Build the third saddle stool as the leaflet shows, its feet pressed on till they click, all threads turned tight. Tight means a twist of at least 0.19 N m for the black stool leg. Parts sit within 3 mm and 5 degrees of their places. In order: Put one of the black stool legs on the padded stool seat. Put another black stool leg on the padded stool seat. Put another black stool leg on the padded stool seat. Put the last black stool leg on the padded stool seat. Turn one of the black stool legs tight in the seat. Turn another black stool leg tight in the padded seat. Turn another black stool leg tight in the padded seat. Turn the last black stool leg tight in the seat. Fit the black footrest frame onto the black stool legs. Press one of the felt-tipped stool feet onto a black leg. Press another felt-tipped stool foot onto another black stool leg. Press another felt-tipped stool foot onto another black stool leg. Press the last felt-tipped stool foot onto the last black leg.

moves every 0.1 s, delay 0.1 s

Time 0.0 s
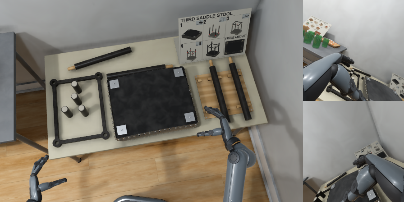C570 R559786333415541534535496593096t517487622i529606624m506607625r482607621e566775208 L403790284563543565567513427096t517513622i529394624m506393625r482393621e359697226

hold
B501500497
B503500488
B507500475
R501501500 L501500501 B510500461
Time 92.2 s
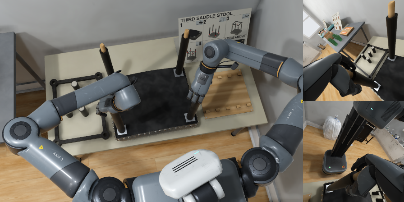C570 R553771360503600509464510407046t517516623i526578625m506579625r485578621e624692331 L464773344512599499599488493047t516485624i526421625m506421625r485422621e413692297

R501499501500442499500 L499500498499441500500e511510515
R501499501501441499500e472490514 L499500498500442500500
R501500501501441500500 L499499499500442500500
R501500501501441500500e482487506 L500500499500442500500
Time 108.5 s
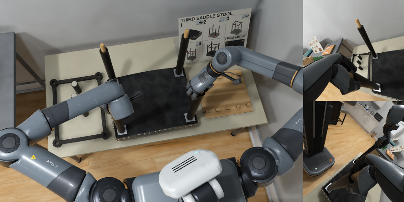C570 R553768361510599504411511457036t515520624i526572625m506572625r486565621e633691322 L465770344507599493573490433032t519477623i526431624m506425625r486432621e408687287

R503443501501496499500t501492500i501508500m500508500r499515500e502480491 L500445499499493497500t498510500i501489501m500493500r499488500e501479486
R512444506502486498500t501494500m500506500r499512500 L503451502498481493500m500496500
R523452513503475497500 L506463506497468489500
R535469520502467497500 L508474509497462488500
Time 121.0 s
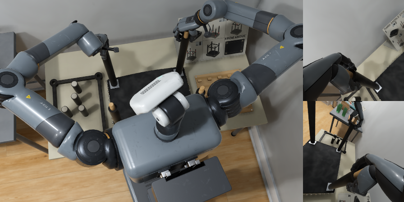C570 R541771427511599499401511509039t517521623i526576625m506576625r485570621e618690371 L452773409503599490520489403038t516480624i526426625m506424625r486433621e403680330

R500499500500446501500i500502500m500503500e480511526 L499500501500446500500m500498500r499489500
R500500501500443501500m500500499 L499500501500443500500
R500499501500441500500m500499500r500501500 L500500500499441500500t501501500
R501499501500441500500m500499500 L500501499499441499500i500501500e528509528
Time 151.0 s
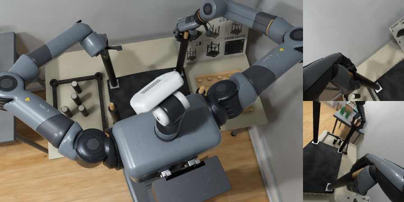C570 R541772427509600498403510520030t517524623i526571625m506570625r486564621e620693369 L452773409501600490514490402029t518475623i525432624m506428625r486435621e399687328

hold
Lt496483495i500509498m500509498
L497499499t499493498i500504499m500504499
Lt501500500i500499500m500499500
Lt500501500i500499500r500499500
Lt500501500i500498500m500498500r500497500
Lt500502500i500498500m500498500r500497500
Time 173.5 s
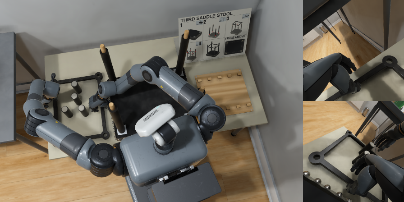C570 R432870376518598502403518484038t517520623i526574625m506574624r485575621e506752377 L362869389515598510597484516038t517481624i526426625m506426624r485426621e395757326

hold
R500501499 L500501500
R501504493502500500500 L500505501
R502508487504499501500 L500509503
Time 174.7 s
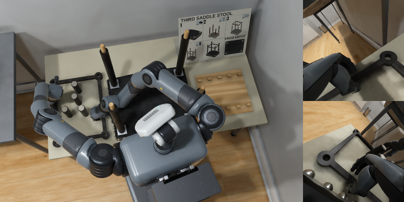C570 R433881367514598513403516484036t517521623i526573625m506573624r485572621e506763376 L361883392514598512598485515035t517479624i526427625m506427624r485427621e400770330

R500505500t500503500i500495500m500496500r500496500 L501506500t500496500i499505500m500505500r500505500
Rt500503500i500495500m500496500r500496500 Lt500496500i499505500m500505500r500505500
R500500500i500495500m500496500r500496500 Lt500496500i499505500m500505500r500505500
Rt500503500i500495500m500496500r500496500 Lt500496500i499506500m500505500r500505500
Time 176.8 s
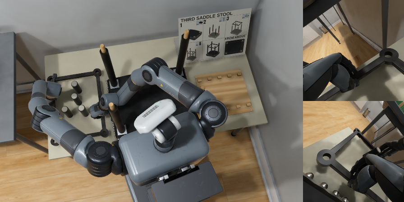C570 R433871367514598513403516484014t517531623i525561624m506562624r486561620e506753377 L361873392513598512598485515014t516470623i525440625m506439624r486439621e400760330

R501482500e499482499 L500482500e500483500
R500480500e499480499 L500480500e500480499
R500480500e499480499 L500479499e500480499
R501480500e499480499 L501479499e500479500
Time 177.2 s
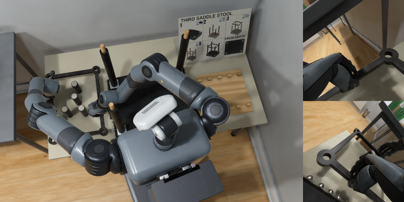C570 R433862367514598513403516484014t517531623i525561624m506562624r486561620e506742377 L361863392513598512598485515014t516470623i525440625m506439624r486439621e400750330

R501480500e499480499 L501480500e500480500
R500481500e499480499 L500480500e500481499
R500480500e499479499 L500479500e500479499
R500480500e499480499 L500479499e499480499
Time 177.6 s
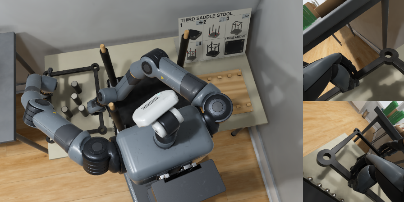C570 R433853367514598513403516484014t517531623i525561624m506562624r486561620e506734377 L361855392513598512598485515014t516470623i525440625m506439624r486439621e400741330

R501480500e499480500 L501480500e500481499
R500480500e499479499 L500479500e500480500
R500481500e499481499 L500480500e500480500
R500482499e499482499 L500482500e500482500
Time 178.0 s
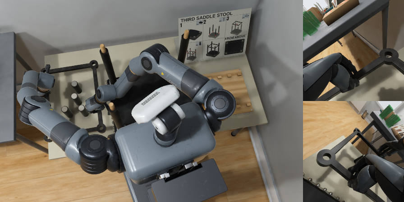C570 R432845367514598513403516484014t517531623i525561624m506562624r486561620e506726377 L361846392513598512598485515014t516470623i525440625m506439624r486439621e400732330

R501483499e499483499 L501483500e500483499
R501482500e499482499 L501481500e500482499
R500480500e499479499 L500479499e500479499
R500480500e499480499 L500479499e500480500
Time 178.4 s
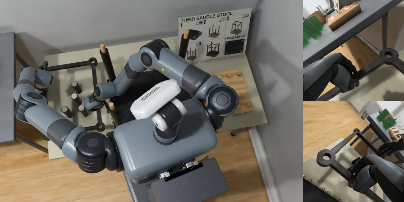C570 R433837367514598513403516484014t517531623i525561624m506562624r486561620e506718377 L361838392513598512598485515014t516470623i525440625m506439624r486439621e400725330

R501479500e499479499 L501479500e500480500
R501480500e499480499 L501480500e500481500
R500484500e499484499 L500484500e501484500
R500489499e499489498 L500489499e502489500
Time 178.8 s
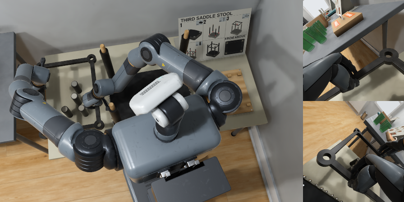C570 R433829367514598513403516484014t517531623i525561624m506562624r486561620e506710377 L361831392513598512598485515014t516470623i525440625m506439624r486439621e400717330

Re499494498 L500494499
hold
hold
hold
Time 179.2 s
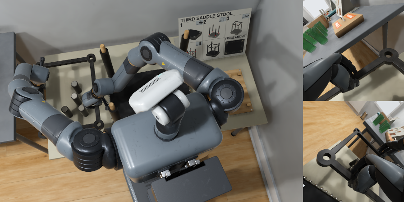C570 R433828367514598513403516484014t517531623i525561624m506562624r486561620e506709376 L361830392513598512598485515014t516470623i525440625m506439624r486439621e400716330

hold
R501482502 L501481501
R501464504501500499500e503468508 L501464502501499499500t506464484m500509496r500507497
R502453508501498499500t505533485m500489495r500496499 L500453500501497499500
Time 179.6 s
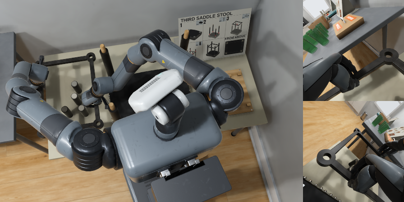C570 R432821368514598513403516484014t517531623i525561624m506562624r486561620e507702378 L361822393513598513598485516014t517470623i525440625m506439624r486439621e398709329

R505451509500495499500 L502452496500495499500
R504449512500493499500 L500450494500493499500
R504449514501492499500 L500451493500492499500
R504448516501492499500 L500451492501491498500
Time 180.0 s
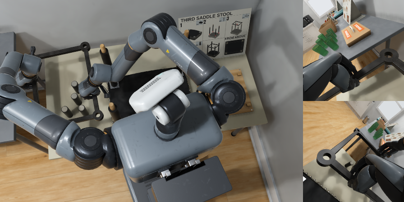C570 R434803372514598515405517476014t517531623i525561624m506562624r486561621e509687379 L361804391513598514596484523014t517470623i525440625m506439624r486439621e395697324

R504449516501491498500e506456487 L500452490501490498500
R503449517501490498500e508462488 L501453488500489498500e497472481
R503450519501489498500 L502454487500488498500
R503451520500488498500 L502456487500487498500e496483475
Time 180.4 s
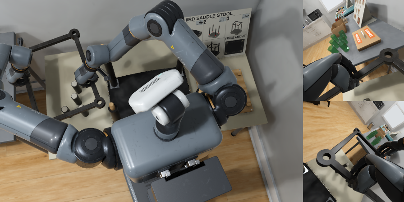C570 R436779380512597519410519460014t517531623i525561624m506561624r486561621e514665374 L360781386512598518590482539014t517470623i525440625m506439624r486439621e392681313

R502452520500487498500e514480498 L503457485501487498500
R502454521501486498500e515487503 L505459484501486498500
R504456522501486498500e513489503 L509461484500486497500
R509459522500486498500e516493508 L515464483500485497500
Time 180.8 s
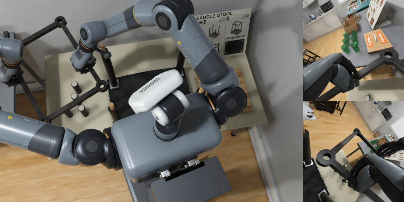C570 R437759389510597522421521443014t517531623i525561624m506561624r486561621e520658374 L362764379510597522580479556014t517470623i525440625m506439624r486439621e391675302

R513462523500485497500e520499515 L522467483500484498500
R518466523500485497500e522503518 L530471483500484498500
R522470523500485498500e523504517 L535474484499484498500
R524475522500485498500e523506517 L539477485499485498500
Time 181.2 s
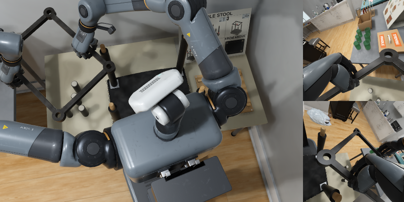C570 R444744398507597525437523426014t517531623i525561624m506561624r486561621e530658381 L374751371507597524564478573014t517470623i525440625m506439624r486439621e392671295

R526478521499486498500e522508516 L542480485499485497500
R527483519499486498500 L545485486499485497500
R528487518499486498500 L547488487499486498500
R529489517499487498500 L548490487499486499500
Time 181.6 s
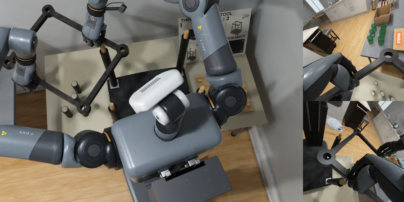C570 R455737407503597525455523414014t517531623i525561624m506561624r486561621e538660386 L392744365504597524547477585014t517470623i525440625m506439624r486439621e392669292

R529492516499488498500 L549492488499486498500
R530496515499488499500 L551495489499487498500
R530499514499488499500e519507509 L552498490499488498500e504492513
R530500513499488499500e519508509 L552499491498488499500
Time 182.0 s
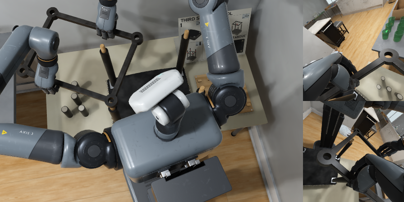C570 R467734413500597524472523407014t517531623i525562624m506562624r486561621e546661389 L414741360500597523530478593014t517470624i525440625m506439624r486439621e393667295

R530501513499489499500 L552499492498488499500
R530502511499490499500 L552501492499488498500
R529503509499490499500 L552501492499488498500
R529504508499490499500 L552501492498489499500
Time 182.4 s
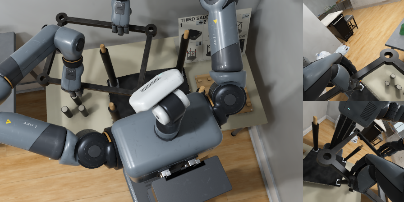C570 R478735418497598522486521403014t517531623i525562624m506562624r486561621e552662391 L433741357497598521515479597014t517470624i525440625m506439624r486439621e396665302

R529504508499490500500 L552502493498489499500e514491530
R529505508498490500500 L553503494499489499500
R530506507498491500500 L553503495499490499500
R529507506499491500500e519507503 L553503495499490499500
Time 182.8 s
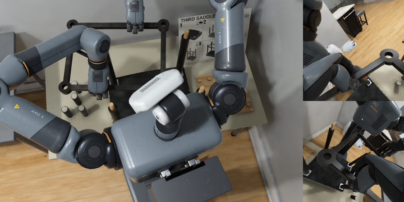C570 R492738421493598518503518402014t517531623i525562624m506562624r486561621e561664392 L458742353493598518499482598014t517470624i525440625m506439624r486439621e403661318

R529507505499491500500e520508503 L553503495498490499500
R529508504498491500500 L553503495498490499500
R530508503498492500500 L552504495499490500500
R531509500499494500500 L547504495499493500500
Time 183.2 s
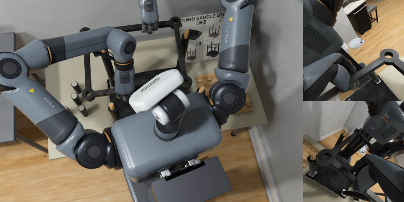C570 R503741423491598515515516402014t517531623i525562624m506562624r486561621e567666393 L478743351491599514487485598014t517470624i525440625m506439624r486439621e412659329

R531508497499497501500 L540504496499496499500e528498523
R524506496 L529503495499498499500t507464484i498520492m500509497r500506497e521498515
R516504495499500500500 L518502496
R508502496 L509502497
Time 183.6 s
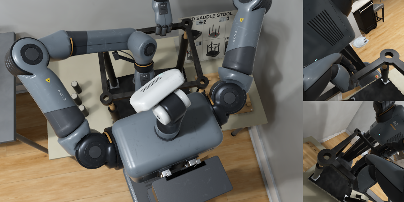C570 R515744422489598513519515403014t517531623i525562624m506562624r486561621e577667391 L492745349489599512483486598014t517470624i525440625m506439624r486439621e423658339

R503500498 L504501499
L502500500
R501500499 L502500500
Lt507464484m500509496r500505498
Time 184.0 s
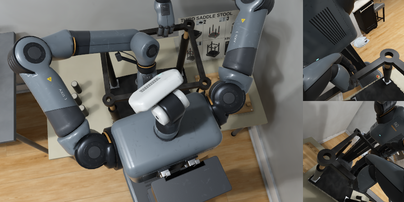C570 R516745422489599513519514403014t517531623i525562624m506562624r486561621e579667391 L494745349490599512482487598014t517470624i525440625m506439625r486439621e425659341

L502499500
R500499499 L501499500
R500499499
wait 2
R500500499
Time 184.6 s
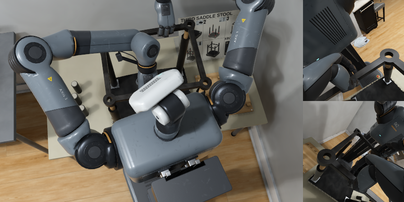C570 R517745421489599513519514403014t517531623i525562624m506562624r486561621e579667391 L495745349490599512482487598014t517470624i525440625m506439625r486439621e425659341

R500501499t505533485i499483493m500488494r500495498 L500501500
R499503499501500501500 L500503500
R499504499 L500505500501499501500
R499504500 L500505500
R499504500 L500504500
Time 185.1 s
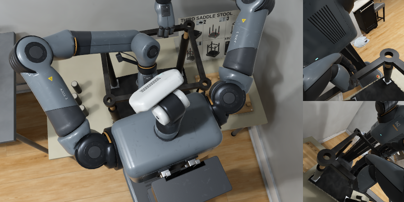C570 R516746421488598513519515403014t517531623i525561624m506561624r486561620e579667391 L494747348489599512482486597014t517470624i525440625m506439625r486439621e426659341

R499504499 L500504500501499500500
R498504499501499501500 L499504499
R498504499 L499504499
R499504499 L500504500
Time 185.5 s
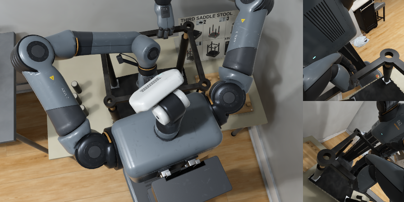C570 R516748422488598514520516403014t517531623i525562624m506561624r486561620e579668391 L494749348488599512482486597014t517470624i525440625m506439625r486439621e426660342

R499504500 L501504500501499500500
R500504500 L501504500
R500504499 L500504500
R500505499 L500504500
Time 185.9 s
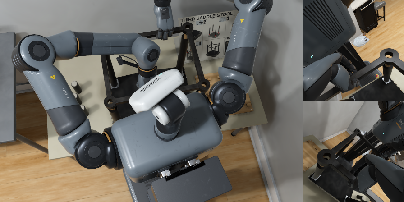C570 R516750422487598514520516403014t517531623i525561624m506561624r486561620e579669392 L494751348488598513481485597014t517470624i525440625m506439625r486439621e426661343

R500505499 L500505500
R500505499 L500505500
R500505499 L500505500
R500505500 L500505500
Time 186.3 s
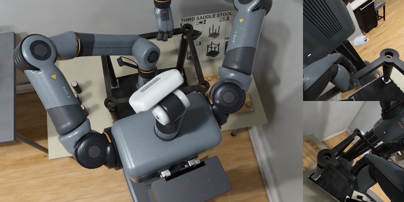C570 R516753421487598514520516403014t517531623i525561624m506561624r486561620e578670392 L494754348488598513481485597014t517470624i525440625m506439625r486439621e427662344

R500505500 L500505500
R500505499 L500504500
R500505499 L500504500
R500505499e498499500 L500505500
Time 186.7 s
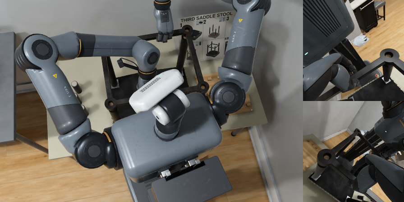C570 R516755422487598514520516403014t517531623i525561624m506561624r486561620e578671393 L494756348488598513481485597014t517470624i525440625m506439625r486439621e427663345

R500505499 L500505500
R500505499 L500505500
R500505499 L500505500
R500505499 L501505500
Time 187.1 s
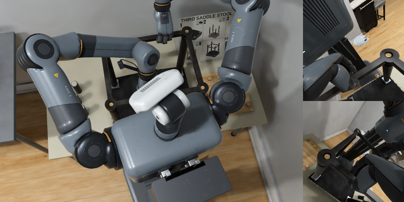C570 R516757422487598514520516403014t517531623i525561624m506561624r486561620e577671393 L494758348488598513481485597014t517470624i525440625m506439625r486439621e428664346

R500505499e502506502 L501505500
R500505499e503507502 L500505500
R500505500e503508502 L500505500
R500505499 L500505500
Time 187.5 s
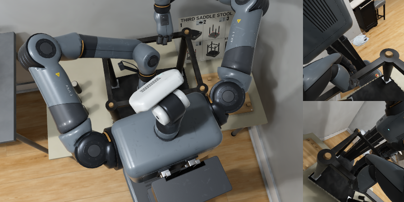C570 R516760422487598514520516403014t517531623i525561624m506561624r486561620e578674394 L494761348488598513481485597014t517470624i525440625m506439625r486439621e428666347

R500505499 L500505500
R500505499 L500504500
R500506499 L500505500
R500505499 L500505500
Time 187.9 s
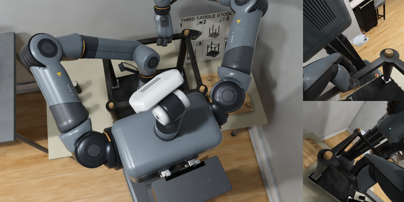C570 R516762422487598514520516403014t517531623i525561624m506561624r486561620e578675394 L494763348488598513481485597014t517470624i525440625m506439625r486439621e429667348

R500505499 L500504500
L500502500
hold
R500502500 Li498521491m500510496r500504499
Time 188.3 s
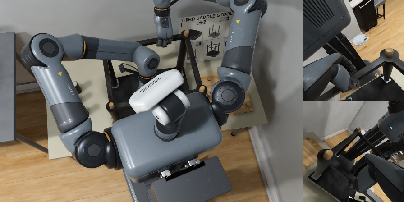C570 R516764421487598514520516403014t517530623i525561624m506561624r486560620e578676395 L494765348488598513481485597014t517470624i525440625m506439624r486439620e429668348

hold
Rt503526491i499488496m500492497r500497499 L500502501t505472490i499516494m500508497r500503499
Rt501509498i500496499m500497499r500499500 L500501501500500500500t502490497i500505498m500503499r500501500
R500501500t500499500i500501500m500501500r500501500 L500500500t500501500i500499500m500499500r500499500
Rt500499500i500501500 Lt500501500i500499500m500499500
R500500501t500499500i500502500m500502500r500502500 L500499500t500501500i500498500m500498500r500498500
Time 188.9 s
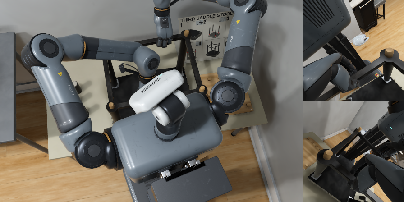C570 R516764421487598514520516403018t517528624i525563624m506562624r486561620e578676395 L494765348488598513482485597018t517473624i525438625m506438625r486438621e429668348

Rt500499500i500502500m500503500r500503500 Lt500501500i500498500m500498500r500497500
R500497500t500498499i500503500m500503500r500503500 L500497500t500502500i500497500m500497500r500497500
R500484500t500492499i501509500m500508500r499509500 L500483499t500507500i501491500m500492500r499492500
R503469500500501501500t500488500i501514500m500513500r499511501 L497468500t500511500i501487500m500487500r499487500
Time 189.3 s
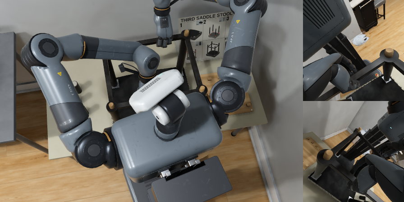C570 R516761422487598514520516403026t517525623i525567624m506567624r486566620e578675394 L494762348488599513481485597025t517475624i525434625m506433625r486433621e428666347

R516461501496505506500t500487500i501514500m500514500r499512501 L484458501502498500500t500513500i501485500m500485500r499485500
R533461504493511511500r499511500 L470456504503497501500e470475463
R549473507493515513500t500496500m500505500 L455464507504496502500e465481456
R560487508495517512500 L444474509504496502500e462491452
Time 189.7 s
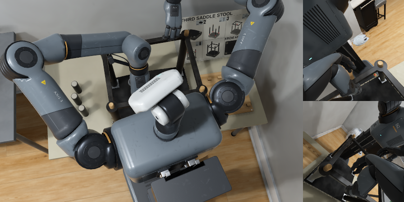C570 R528746423476597510504511401052t517513623i527581624m506581624r484580621e594673386 L482744350487598517478481596052t517488624i527419625m506419625r484419621e416657332

R564497509497518508500 L438482511503496502500e463499452
R563501508498518505500 L435487511503496502500e468504453
R562504507500518502500 L434490511504496502500e473508455
R562506508502518499500 L434491511504496502500e477510458
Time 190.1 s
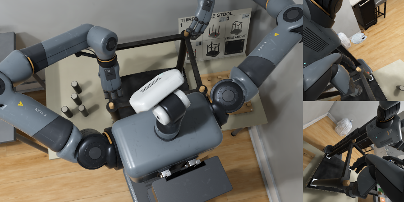C570 R552745427470594513479507402053t517512623i527581624m506581624r484582621e609675376 L459738355485597521473476593053t517488624i527419625m506418625r484418621e405658316

R562507508503517496500 L435492511503496502500e482510462
R562508508503517493500 L434494511503496502500e487511467
R560509508504516490500 L434495511503495502500e490510471
R557509508505514489500 L435496511504495502500
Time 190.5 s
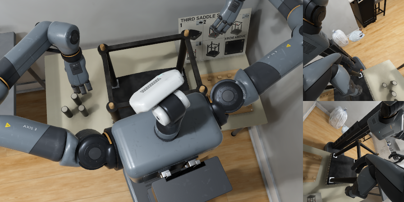C570 R583749431484595526453516413053t517512623i527581624m506581624r484582621e621679362 L427734360483595525467470589053t517488624i527419625m506418625r484418621e395664296

R552509507505511487500 L440498510504496502500
R546509506505509486500 L447499509503497502500
R536507505505507486500 L456499508503496502500
R525505504504505487500 L466500506503496502500
